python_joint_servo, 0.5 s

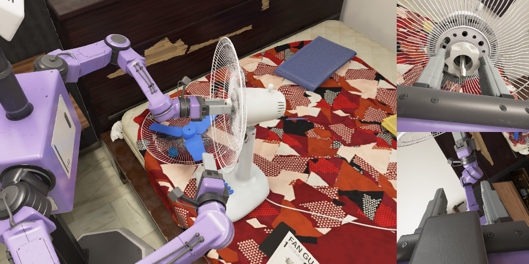R joints 108 70 67 102 13 -66 36, 499 -158 563, 3 98 -21, -32 -19 -93, 56. L joints 67 51 94 120 -36 82 93, 608 156 468, 99 1 -15, 7 -91 40, 53. Torso joints 757. Base. Camera 453 -767 1361, 4 68 -73, 99 -13 -6
right.servo_j([1.879, 1.215, 1.170, 1.786, 0.225, -1.154, 0.622])
right.gripper.move(0.056)
left.servo_j([1.161, 0.896, 1.632, 2.093, -0.636, 1.431, 1.623])
left.gripper.move(0.053)
torso.move(0.757)
base.move(0.000, 0.000, 0.000)

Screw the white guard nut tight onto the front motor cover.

right.servo_j([1.877, 1.213, 1.170, 1.782, 0.227, -1.157, 0.621])
left.servo_j([1.165, 0.877, 1.634, 2.051, -0.621, 1.401, 1.635])
left.gripper.move(0.050)
